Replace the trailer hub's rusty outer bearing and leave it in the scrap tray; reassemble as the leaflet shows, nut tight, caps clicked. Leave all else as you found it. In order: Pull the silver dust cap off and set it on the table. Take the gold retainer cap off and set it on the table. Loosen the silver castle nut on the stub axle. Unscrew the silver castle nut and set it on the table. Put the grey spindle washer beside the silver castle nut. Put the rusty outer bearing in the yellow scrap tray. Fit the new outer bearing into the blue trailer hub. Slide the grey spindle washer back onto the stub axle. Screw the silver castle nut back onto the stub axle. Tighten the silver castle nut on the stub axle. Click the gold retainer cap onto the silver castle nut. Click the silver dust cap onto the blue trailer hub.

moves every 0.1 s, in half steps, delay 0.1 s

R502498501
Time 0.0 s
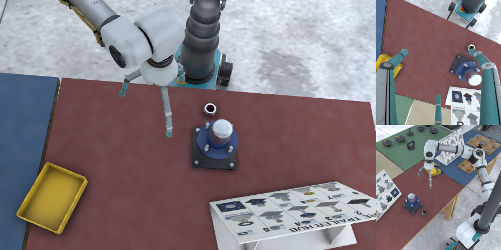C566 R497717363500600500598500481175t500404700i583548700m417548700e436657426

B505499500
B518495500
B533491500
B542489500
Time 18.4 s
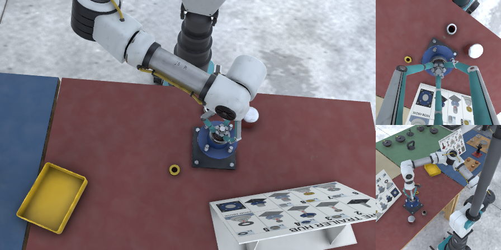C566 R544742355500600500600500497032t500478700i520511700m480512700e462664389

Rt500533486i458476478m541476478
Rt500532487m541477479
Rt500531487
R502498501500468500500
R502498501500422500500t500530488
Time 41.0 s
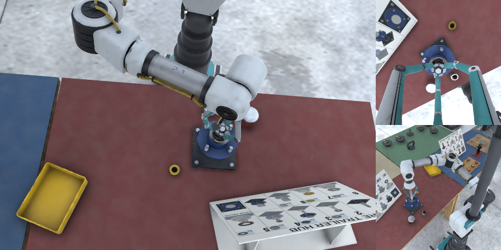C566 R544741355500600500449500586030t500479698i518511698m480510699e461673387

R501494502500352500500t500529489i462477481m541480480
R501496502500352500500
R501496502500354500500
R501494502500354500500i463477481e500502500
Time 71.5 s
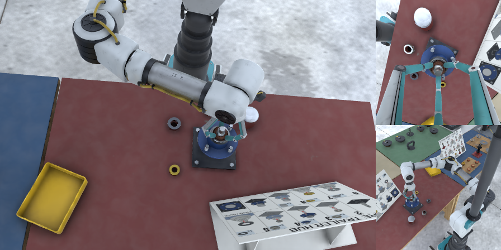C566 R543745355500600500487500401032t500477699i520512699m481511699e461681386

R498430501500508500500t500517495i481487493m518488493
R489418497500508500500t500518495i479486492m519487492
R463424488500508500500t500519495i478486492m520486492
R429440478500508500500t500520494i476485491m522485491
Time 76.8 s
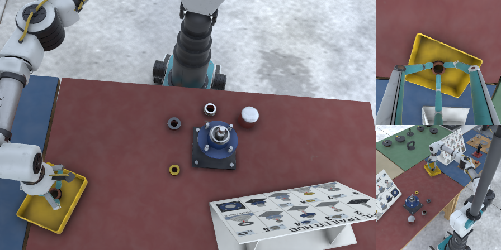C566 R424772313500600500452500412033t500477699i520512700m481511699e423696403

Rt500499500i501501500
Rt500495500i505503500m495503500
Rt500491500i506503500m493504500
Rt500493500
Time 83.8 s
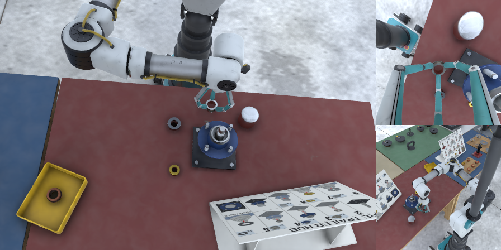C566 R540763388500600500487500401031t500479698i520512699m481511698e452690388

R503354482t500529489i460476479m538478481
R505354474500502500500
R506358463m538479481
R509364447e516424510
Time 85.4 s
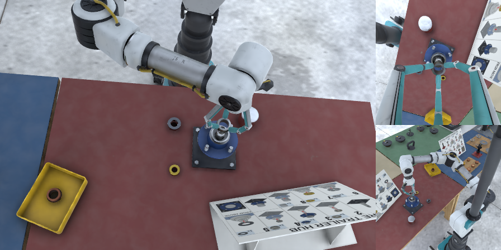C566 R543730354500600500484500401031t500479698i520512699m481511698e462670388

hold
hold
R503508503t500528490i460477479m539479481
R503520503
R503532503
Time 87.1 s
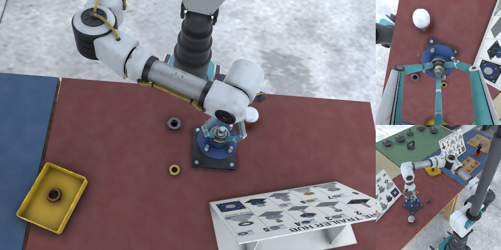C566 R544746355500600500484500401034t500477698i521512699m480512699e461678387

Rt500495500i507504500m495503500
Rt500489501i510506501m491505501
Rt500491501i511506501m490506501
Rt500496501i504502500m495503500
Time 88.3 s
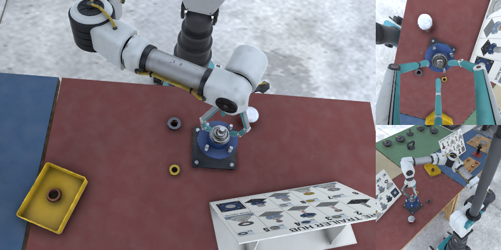C566 R541733356500600500483500401059t500464699i531518699m469518699e459672388

R394542563e384526537
R396570563e385538541
R405590558
R417606552
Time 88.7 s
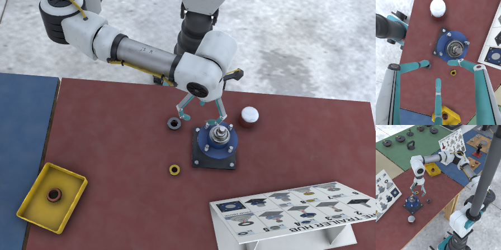C566 R525737365501600499483500401059t500464699i531518699m469518699e441674394

R434614545
R451614533
R471598521
R485574513
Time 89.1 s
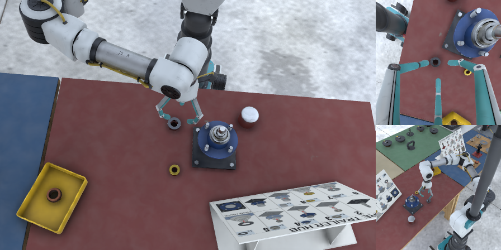C566 R513754372500600500483500401059t500464699i531518699m469518699e428684399

R495548506
R499528504
R501514502
R502506501
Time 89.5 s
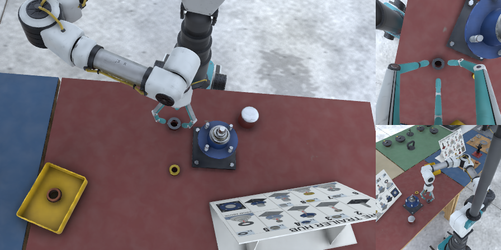C566 R511764374500600500483500401059t500464699i531518699m469518699e426689400

hold
hold
hold
R502500501
R502512501
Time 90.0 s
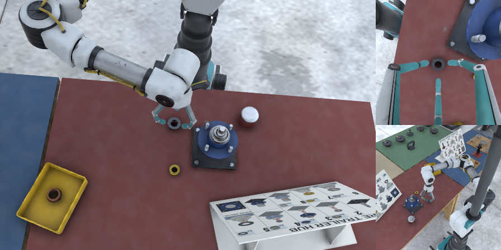C566 R511765374500600500483500401059t500464699i531518699m469518699e426690400

R502526501
R501540502
R501546502
R502540501
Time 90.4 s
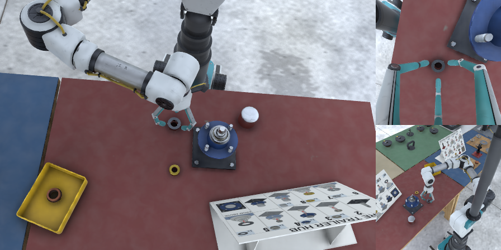C566 R511770374500600500483500401059t500464699i531518699m469518699e426691400

R502526501t500502500i498499500m502499500
R502514501t500508500i493496500m507496500
Rt500511500i490494500m510494500
R501504502t500506500i495497500m505497500
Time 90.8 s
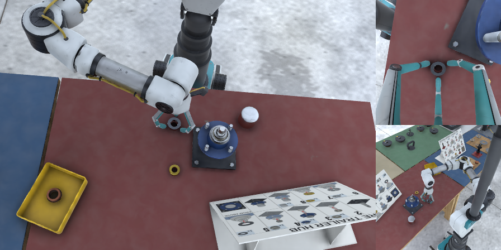C566 R511774374500600500483500401045t500472699i525515700m475514699e427695400

Rt500508498i489493497m511494497
R502500501t500520494i475485491m525486491
Rt500531489i461477482m539478483
Rt500532488i459477480m540477481
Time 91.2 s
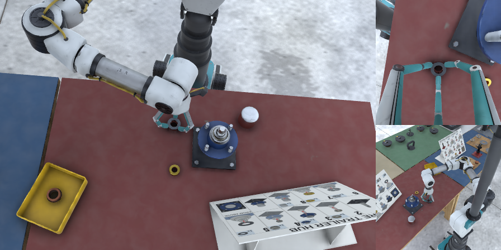C566 R511775374500600500483500401036t500476698i522512699m479512699e426695400

hold
R502490501i459477480m539476481
R502478501
R504452501498498501500e500470500
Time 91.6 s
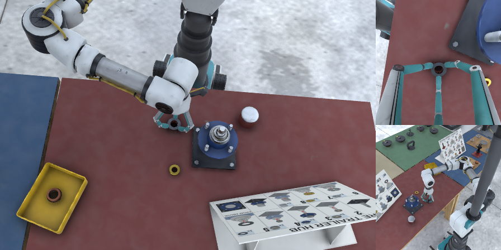C566 R511774374500600500483500401035t500477697i521513699m479513698e427695400

R506424500
R515396495
R526378488500500500500
R538372480
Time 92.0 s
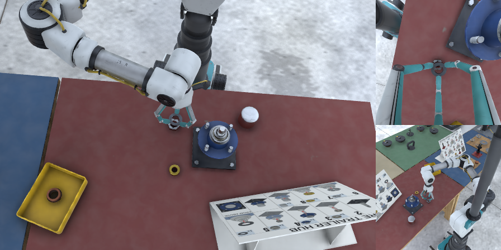C566 R512763373500600499484499401035t500477697i521513699m479513698e427689400

R553372474
R566378468
R576386461
R587398455
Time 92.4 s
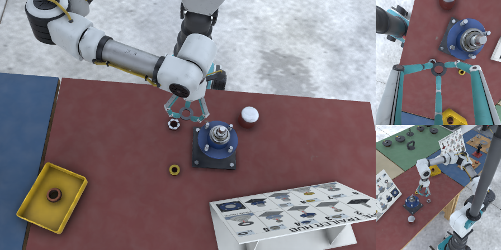C566 R520743368500600500484500401035t500477697i521513699m479513698e434679396

R597412448e605448467
R603436446e606456470
R601464447e605472473
R583496456t500529490i458477480m539475481e585496477
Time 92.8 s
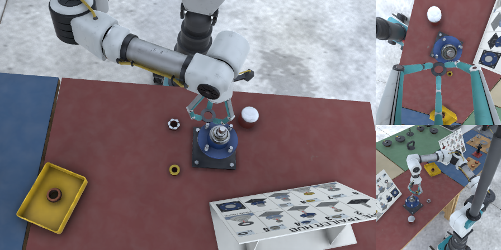C566 R534730360500600500484500401035t500477697i521513699m479513698e450670391

R557518468
R531528485
R513524494
R506514500
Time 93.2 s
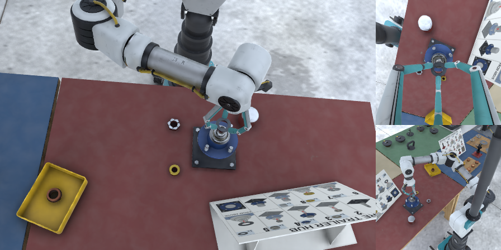C566 R543732355500600500484500401035t500477697i521513699m479512698e461670388

hold
R502502501
hold
hold
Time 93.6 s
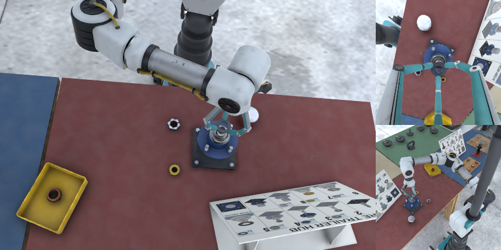C566 R544734355500600500484500401035t500477697i520513699m479512698e461671388

Ri460476480m541477480
R503500503
R505510503
R505520503
R505532503
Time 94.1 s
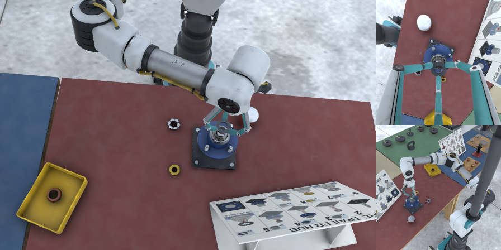C566 R544734355500600500484500401035t500477697i521513699m479513698e461672387

R503538503
R503540503
R503540503
R503534503
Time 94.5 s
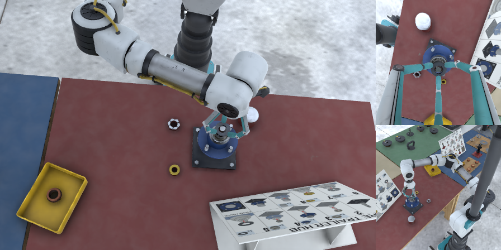C566 R544740355500600500484500401035t500477697i521513699m479513698e461675387

R502526501t500522493i468482486m531481487
R502514501t500507498i489494497m511493497
R502506501t500499500i501500500m499500500
Rt500499500i501501500m499501500
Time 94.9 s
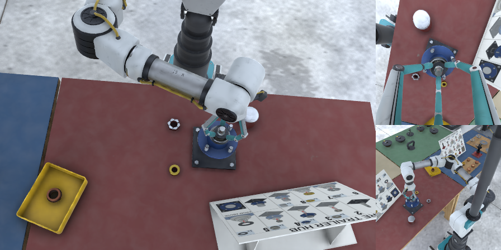C566 R544745355500600500484500401036t500477697i521513699m479513699e461677387

Rt500499500i501501500m499501500
R502500501t500498500i501501500m499501500
Rt500494500i505503500m495503500
Rt500492501i506503500m493503500
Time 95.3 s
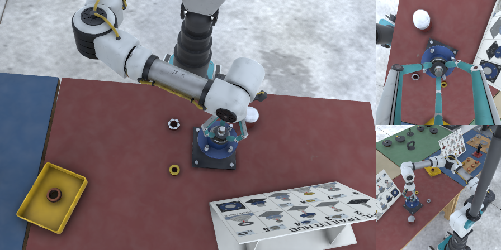C566 R544745355500600500484500401041t500474698i524514699m477514699e461678387

hold
Rt500497501
R503488503t500499501
R502472501t500499501
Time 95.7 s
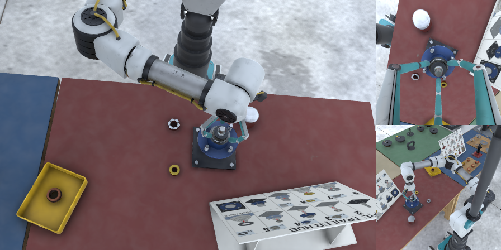C566 R544745355500600500484500401056t500466699i529517699m470517699e461678387

R501444502t500501500i498498500m502499500
R497416505t500508498i490494498m510494498
R477412515t500503500i497498500m503499500
R449430532t500508499i491495498m509495498
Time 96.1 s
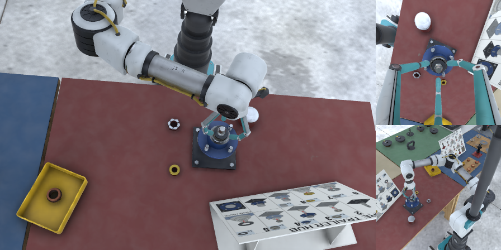C566 R544739355500600500484500401050t500468699i527515699m473516699e461674387

R418470547t500496501i505503501m495503501
R398510558i505503501m496502501
R393548561502500501500
R395576561m498501501e387546540
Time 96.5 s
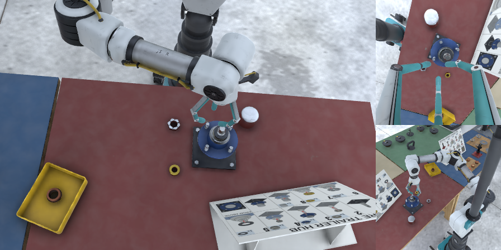C566 R533731361500600499484499401048t500469699i526515699m474515699e450671391

R406598555e397550541
R419612549e411560539
R437620540e427562534
R455618530e445566527
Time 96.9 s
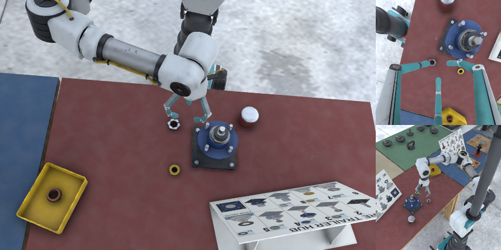C566 R517745370500600500484500401053t500467699i528516699m472516700e433678397

R472602519
R487578512
R495550506
R499530504
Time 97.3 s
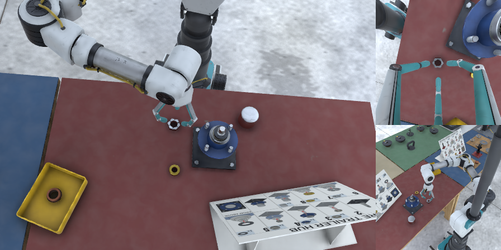C566 R511764373500600500484500401053t500467699i528516699m472516700e427689400

R501516502
hold
hold
hold
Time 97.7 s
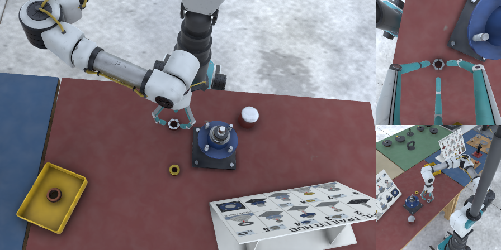C566 R510767374500600500484500401053t500467699i528516699m472516700e426690400

R502500501
R502512501
R502526501
R502540501
R502546501
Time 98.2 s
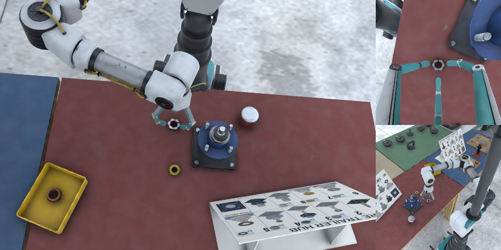C566 R510768373500600500484500401053t500467699i528516699m472516700e426691400

R502538501
R501526502t500502500i498499500m503498500
R501514502t500508500i493496500m507496500
R501508502t500511500i490494500m511494500
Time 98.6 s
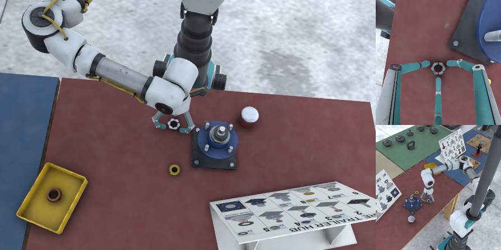C566 R510775373500600501484501401052t500467699i528516699m472516700e427694400

Rt500511500i490494500m511494500
R502500501t500502500i499500500m501499500
Rt500509497i487492495m512493495
Rt500521492i473484488m526485488
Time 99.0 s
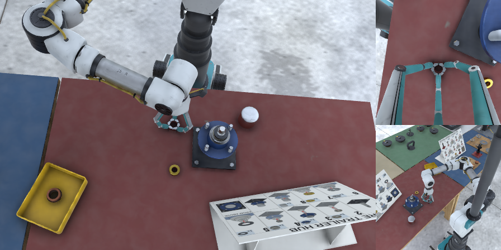C566 R510776374500600500484500401034t500477700i521512700m481511700e427695400

Rt500531487i461477480m539478480
Rt500527490i465479484m534480484
R502490501498496501500t500520493i472482488m527483488
R502478501498488501500t500519494
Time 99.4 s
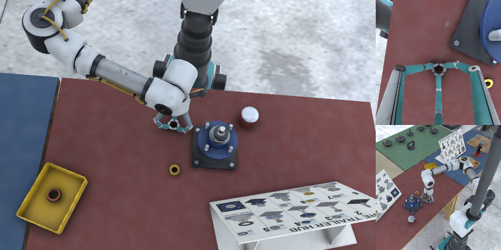C566 R510776373500600500484500401029t500480698i519512699m483511699e427695400

R504452501498478501500
R508422500500466500500
R515394495500458500500
R526376488500452500500
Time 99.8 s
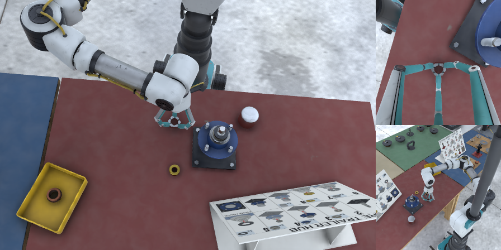C566 R511769373500600500496500400030t500479698i519512699m482511699e426692400

R539370482500450500500t500522493i469481487m529482487e531430485
R551370474500450500500t500525491i465479484m533480484e548432477
R564374468501450502500t500528489i462477481m537478481
R576382461501450502500t500530488i460476479m539477479
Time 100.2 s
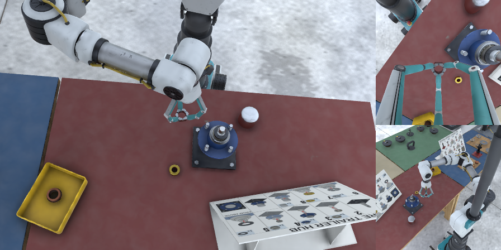C566 R516748370500600499523499403029t500479698i519512699m482511699e431682398

R587394455501450502500m539477480
R598408450500450500500t500529489
R604432448500452500500
R603460446500452500500
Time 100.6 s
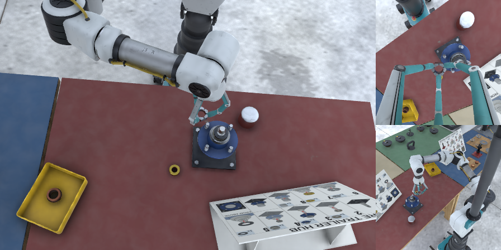C566 R530732362500600500549500413029t500480697i519512699m483511699e445673392

R587492455500450500500
R560516470498450499500
R533526484498454499500
R515524494498462499500
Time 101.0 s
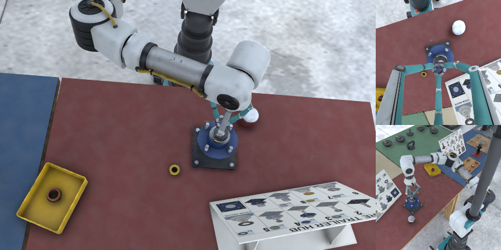C566 R543731355500600501571501429029t500480697i519512699m483511699e461672388

R506514498498474501500
R504506501
R502502501498494501500
hold
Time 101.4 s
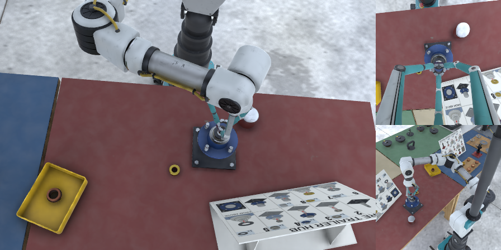C566 R544733355500600500580500440029t500480697i519512699m483511699e462674387

hold
hold
R503506503
R503514503502500499500
R503522503
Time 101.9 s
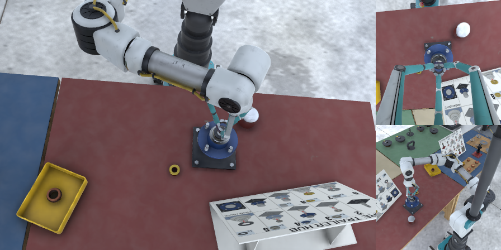C566 R543734355500600499580500440029t500480697i519512699m483511699e462674387

R502526501
R502524501
R503520503t500521493i468480485m531482485
R503514503t500518495i471481487m528484488
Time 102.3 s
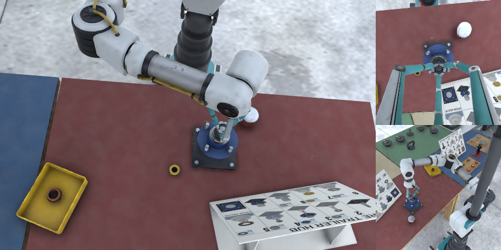C566 R544738355500600500580500440029t500480697i519512699m483511699e461677387

R503512503
Ri471482487
Rt500520494
Rt500523492i467480485m532482485
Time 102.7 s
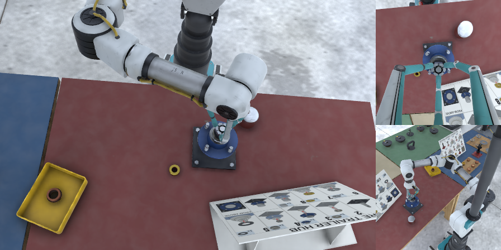C566 R544740355500600500580500440030t500479698i519511698m482511699e461677387

Rt500526490i463478482m536479482
Rt500530489i460476479m539477480
hold
R503502503500524500500t500529489
R503502503500566500500
R503502503500608500500
R503500503500632500500e497486503
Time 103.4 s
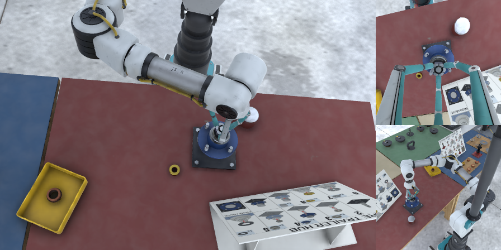C566 R544740355500600500568500427029t500479698i519511698m483511698e461677387

R502500501500644500500
R502500501500646500500
R502500501500648500500
R502500501500646500500
